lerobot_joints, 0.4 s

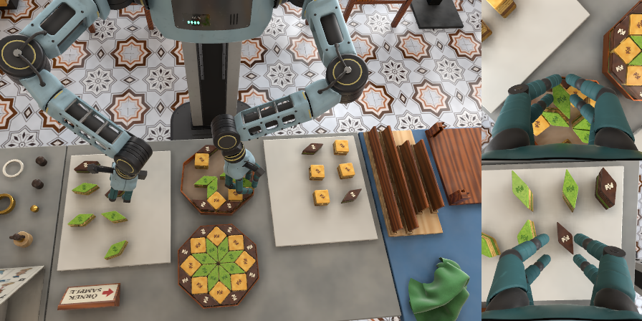R joints 85 46 -111 100 -110 86 60, 458 -285 836, 0 -38 -92, -100 1 0, 35, tips 19 -26 131, 19 25 131, -19 26 131, -19 -26 131. L joints 82 19 -106 97 -119 87 40, 473 80 849, 28 29 -92, 72 -70 0, 5, tips 19 13 128, 19 -8 127, -19 -20 131, -19 20 131. Torso joints 704. Base. Camera 823 -18 1808, -40 8 -91, 7 100 6
{"right_j1.pos": 85.4, "right_j2.pos": 46.0, "right_j3.pos": -111.0, "right_j4.pos": 100.0, "right_j5.pos": -110.3, "right_j6.pos": 85.9, "right_j7.pos": 59.8, "right_grip.pos": 31, "right_thumb_x.pos": 18.6, "right_thumb_y.pos": -25.8, "right_thumb_z.pos": 131.0, "right_index_x.pos": 18.6, "right_index_y.pos": 25.4, "right_index_z.pos": 130.9, "right_middle_x.pos": -18.6, "right_middle_y.pos": 26.3, "right_middle_z.pos": 130.7, "right_ring_x.pos": -18.6, "right_ring_y.pos": -26.2, "right_ring_z.pos": 130.9, "left_j1.pos": 82.3, "left_j2.pos": 18.7, "left_j3.pos": -106.2, "left_j4.pos": 96.8, "left_j5.pos": -118.8, "left_j6.pos": 87.2, "left_j7.pos": 39.9, "left_grip.pos": 4, "left_thumb_x.pos": 18.6, "left_thumb_y.pos": 13.1, "left_thumb_z.pos": 128.4, "left_index_x.pos": 18.6, "left_index_y.pos": -7.9, "left_index_z.pos": 126.8, "left_middle_x.pos": -18.6, "left_middle_y.pos": -20.5, "left_middle_z.pos": 130.7, "left_ring_x.pos": -18.6, "left_ring_y.pos": 20.4, "left_ring_z.pos": 130.7, "t1.pos": 703.8, "forward.pos": 0.0, "left.pos": 0.0, "turn_left.pos": 0.0}

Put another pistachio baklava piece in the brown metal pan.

{"right_j1.pos": 85.7, "right_j2.pos": 51.7, "right_j3.pos": -112.1, "right_j4.pos": 102.3, "right_j5.pos": -112.5, "right_j6.pos": 84.5, "right_j7.pos": 56.7, "right_grip.pos": 31, "right_thumb_x.pos": 18.6, "right_thumb_y.pos": -25.5, "right_thumb_z.pos": 131.3, "right_index_x.pos": 18.6, "right_index_y.pos": 25.8, "right_index_z.pos": 131.0, "right_middle_x.pos": -18.6, "right_middle_y.pos": 26.4, "right_middle_z.pos": 130.6, "right_ring_x.pos": -18.6, "right_ring_y.pos": -26.7, "right_ring_z.pos": 130.7, "left_j1.pos": 81.5, "left_j2.pos": 14.0, "left_j3.pos": -106.3, "left_j4.pos": 97.4, "left_j5.pos": -119.8, "left_j6.pos": 86.9, "left_j7.pos": 39.1, "left_grip.pos": 4, "left_thumb_x.pos": 18.6, "left_thumb_y.pos": 13.9, "left_thumb_z.pos": 128.9, "left_index_x.pos": 18.6, "left_index_y.pos": -7.0, "left_index_z.pos": 126.5, "left_middle_x.pos": -18.6, "left_middle_y.pos": -10.0, "left_middle_z.pos": 127.4, "left_ring_x.pos": -18.6, "left_ring_y.pos": 8.7, "left_ring_z.pos": 127.1, "t1.pos": 703.8, "forward.pos": 0.1, "left.pos": -0.1, "turn_left.pos": 0.0}
